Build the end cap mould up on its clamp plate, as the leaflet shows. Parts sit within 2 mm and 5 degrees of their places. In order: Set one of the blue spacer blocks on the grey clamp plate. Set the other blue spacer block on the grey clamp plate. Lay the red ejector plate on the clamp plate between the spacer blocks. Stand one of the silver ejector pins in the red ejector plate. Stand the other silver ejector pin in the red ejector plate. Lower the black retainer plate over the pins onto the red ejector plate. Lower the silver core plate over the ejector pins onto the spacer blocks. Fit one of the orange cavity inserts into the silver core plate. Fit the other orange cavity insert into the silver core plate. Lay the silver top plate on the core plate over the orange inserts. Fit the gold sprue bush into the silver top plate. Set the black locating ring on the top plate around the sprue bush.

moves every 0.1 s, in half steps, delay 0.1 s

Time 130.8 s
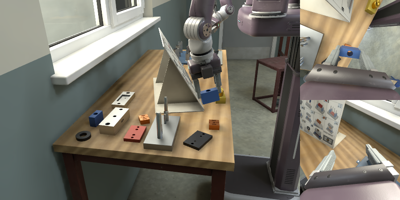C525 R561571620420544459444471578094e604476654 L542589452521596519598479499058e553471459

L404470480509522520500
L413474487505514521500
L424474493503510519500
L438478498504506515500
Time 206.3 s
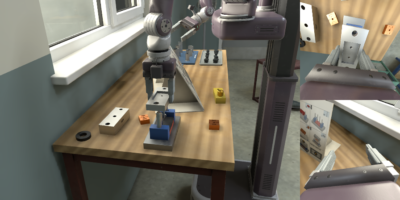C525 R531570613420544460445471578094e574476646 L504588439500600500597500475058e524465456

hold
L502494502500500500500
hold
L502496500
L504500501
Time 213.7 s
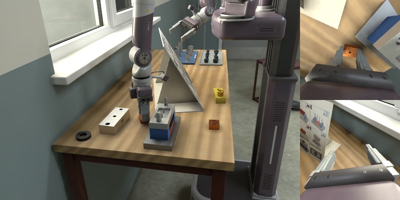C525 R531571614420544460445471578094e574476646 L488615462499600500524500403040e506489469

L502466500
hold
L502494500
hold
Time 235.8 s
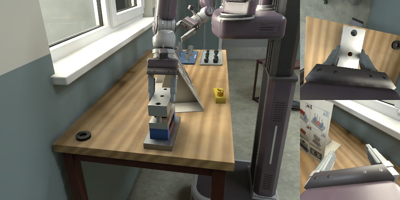C525 R531571613420544460445471578094e574476646 L504588437492594468403500524058e525466466

L502514500
L502510500
L504506501
L504506501
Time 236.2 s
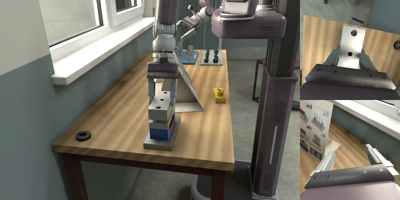C525 R531571613420544460445471578094e574476646 L504591438492594467403500524058e524470466

L502506500
L502506500
L502502500
hold
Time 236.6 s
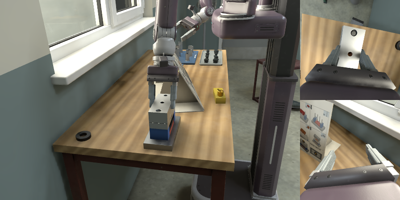C525 R531571613420544460445471578094e574476646 L504594438492594467403500524058e524472466

hold
L502502500500500500514
hold
L504500501
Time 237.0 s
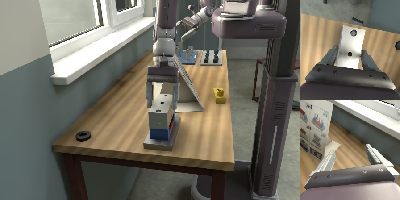C525 R531571614420544460445471578094e574476646 L504594437492594467403500524072e524472466

hold
L504488501
L502468500
L502450498500502500500
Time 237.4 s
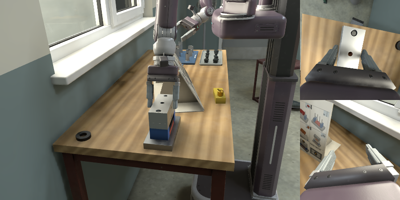C525 R531571613420544460445471578094e574476646 L504593438492594467403500524072e524472466

L503440494498508500500
L503442496496510501478
L500444500491512503500
L499458504491510503500
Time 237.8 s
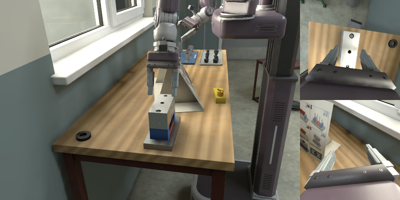C525 R531571613420544460445471578094e574476646 L504581437490593466404500529052e528462467

hold
L502496500
hold
hold
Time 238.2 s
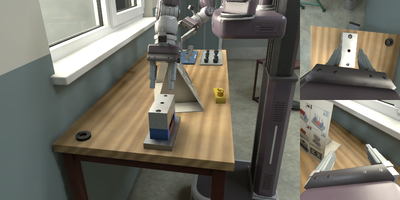C525 R531571614420544460445471578094e574476646 L504577437488592463405500532050e530458470

hold
hold
B497499500
B489495500
B478490500
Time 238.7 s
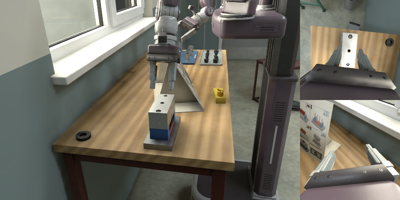C525 R531571614420544460445471578094e575476646 L504577437488592463405500532050e531458470

B466485500
B456481500
B447477500
B442475500
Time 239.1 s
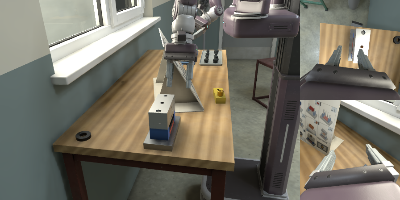C525 R548570616420544460445471578094e589476649 L521577440488592463405500532050e545458472

B438474501
B438474501
B441474500
B447476500
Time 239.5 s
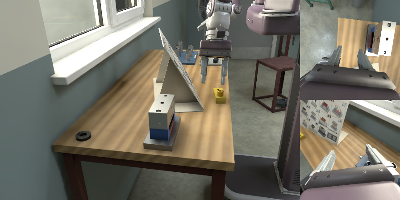C525 R575570620420544460445471578094e615476652 L549577444488592463405500532050e571458476

B454480500
B463484500
B473489500
B485493500
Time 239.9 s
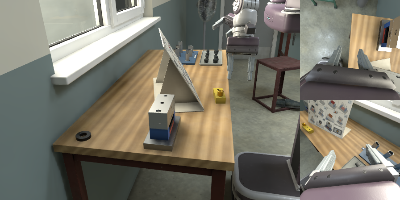C525 R594570623420544460445471578094e636476656 L567577447487592463405500532050e593458479

hold
hold
hold
hold
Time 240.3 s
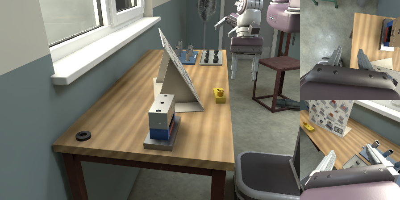C525 R597571624420544460445471578094e640476656 L570577447488592463405500532050e597458480

hold
hold
L498510524498506502500
L490522549493512503500
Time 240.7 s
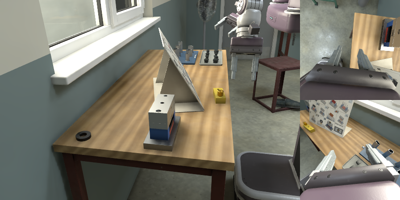C525 R597570624420544460445471578094e640476656 L570577448487592463405500532050e597458480

L487530573489518504500
L487532585487524506500
L489536593484530510500
L491540596484532512500
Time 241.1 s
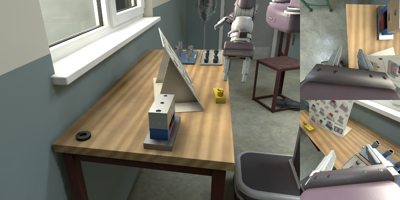C525 R597571624420544460445471578094e640476656 L568583461481589459410501543050e595464490

L495542596484534512500
L497544595486534512500
L498538587488528510500
L498534577493522509500
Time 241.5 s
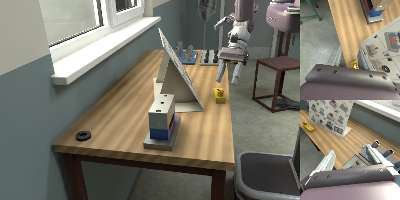C525 R597571624420544460445471578094e640476656 L566593482462581455424501565050e593475507

L498528562495516507500
L501520547497512506500
L500510526
hold
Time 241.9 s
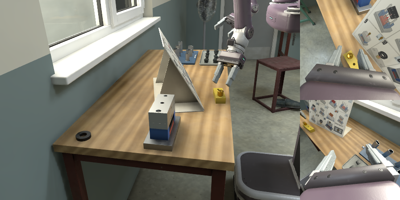C525 R597571624420544460445471578094e640476656 L565598494454577455431501572050e592484520

hold
hold
L502500498
hold
hold
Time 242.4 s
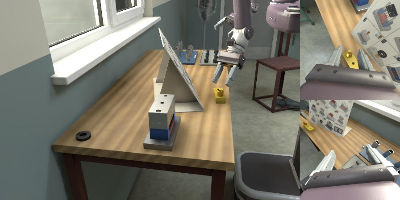C525 R597571624420544460445471578094e640476656 L565598495454577456431500573050e592484521

L500500498
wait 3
L500516498
L500530498
L500536498
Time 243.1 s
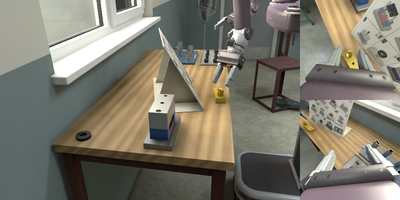C525 R597571624420544460445471578094e640476656 L565599495454577456431500573050e592486520

L500532500500502502500
L500528500
L502522500
L502514498
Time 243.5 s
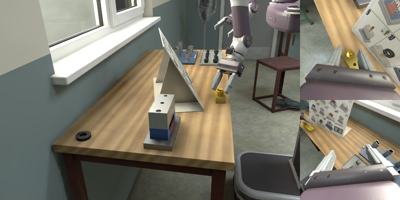C525 R597571624420544460445471578094e640476656 L565607495453576456432500573050e590493521

hold
hold
hold
L502498498500500500460
L502498498500500500460
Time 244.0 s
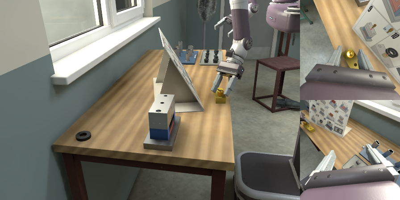C525 R597571624420544460445471578094e640476656 L565609495453576456432500573050e590495521

L500498498500500500460
L502498498500500500477
hold
hold
L500492500
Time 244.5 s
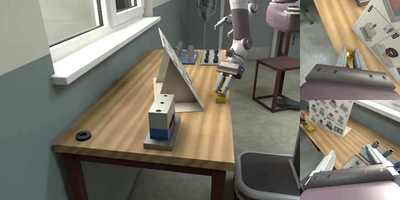C525 R597571624420544460445471578094e640476656 L565608495453576456432500573023e590495521

L500482500
L502470498
L502466498
L502466498
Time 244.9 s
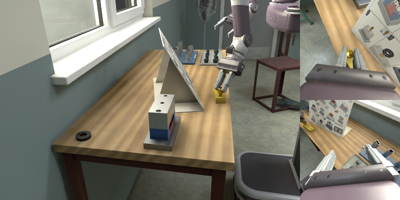C525 R597571624420544460445471578094e640476656 L565605495453577456432500573023e590492521

L502466498
L500474498
L500486498
hold
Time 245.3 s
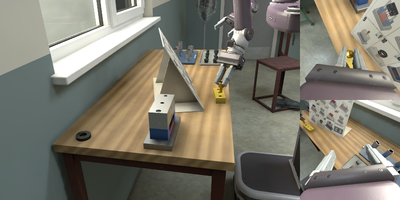C525 R597571624420544460445471578094e640476656 L565599495453577456432500573023e592485520

hold
hold
L485490479500496500500
L470482457500494500500
L457474437500490502500
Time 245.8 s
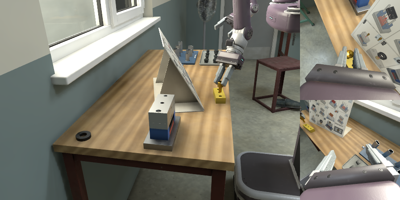C525 R597571624420544460445471578094e640476656 L563597492454577455431500572023e592485519

L449470425498488502500
L444466418498486502500
L442466416498484500500
L442466418500482500500
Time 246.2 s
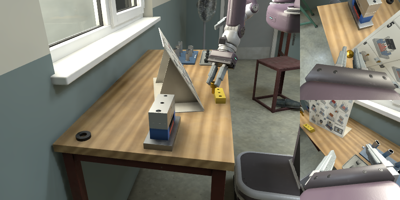C525 R597571624420544460445471578094e640476656 L554593479457576452426500567023e589480507

L440464420500484500500
L437466421502486500500
L435466423502488500500
L431464424500492500500
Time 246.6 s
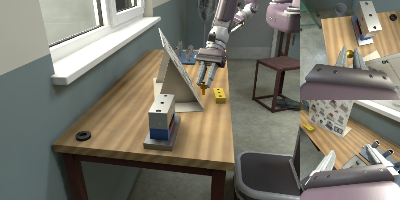C525 R597571624420544460445471578094e640476656 L539585460464577448418500557023e586477497

L428464430
L423466437
L422468443
L424472454
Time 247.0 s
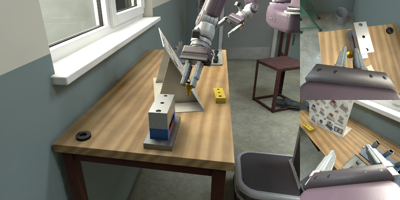C525 R597570624420544460445471578094e640476656 L524579446465577447417501555023e581476489

L431480463
L439490474
L447498479
L454504485
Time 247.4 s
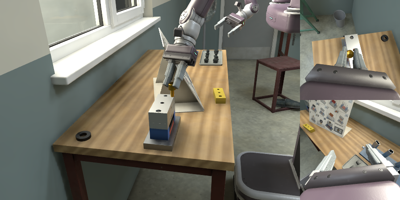C525 R597571624420544460445471578094e640476656 L511576439465577447417501555023e575479485

L461508490
L477506494
hold
L502496502
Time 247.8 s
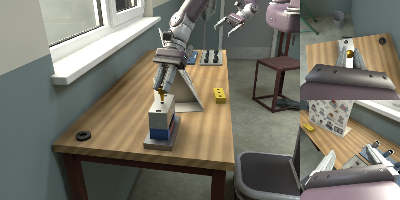C525 R597571623420544460445471578094e640476656 L503578436465577447417501555023e571485483

hold
hold
L502502502
L502504502
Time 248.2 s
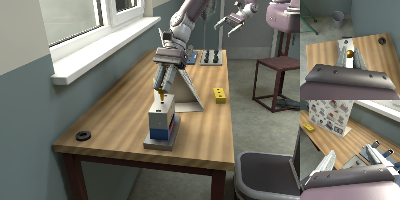C525 R597570624420544460445471578094e640476656 L503578436465577447417500555023e571485483

L502504502
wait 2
L504496501
L504498501
L502504500
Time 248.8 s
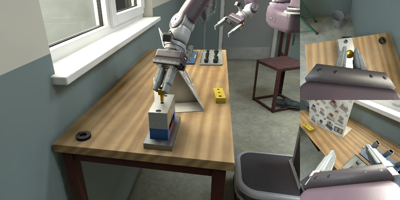C525 R597571624420544460445471578094e640476656 L503579437465577447417500555023e571486484

L502510500
L502510500
L504508501
L504504501
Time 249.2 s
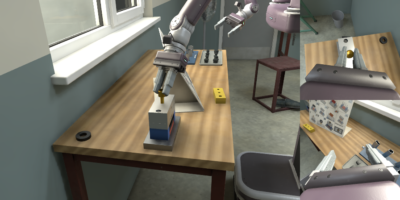C525 R597571624420544460445471578094e640476656 L503581437465577447417500555023e571488483

hold
L502498500502500500500
hold
hold
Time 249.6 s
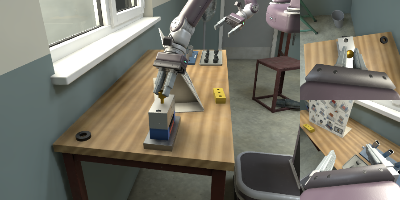C525 R597571624420544460445471578094e640476656 L503582437465577447417500555023e570488483

hold
hold
L504496503
L504494503
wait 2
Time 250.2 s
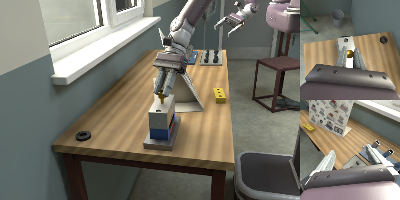C525 R597570623420544460445471578094e640476656 L503582437465577447417500555023e570488483

hold
L504506503
L504516503
L504520503
L504518503
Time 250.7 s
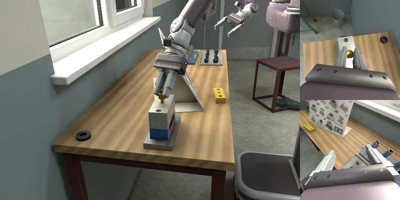C525 R597570624420544460445471578094e640476656 L503583437465577447417500555023e570489483

L504514503
L504510503
hold
hold
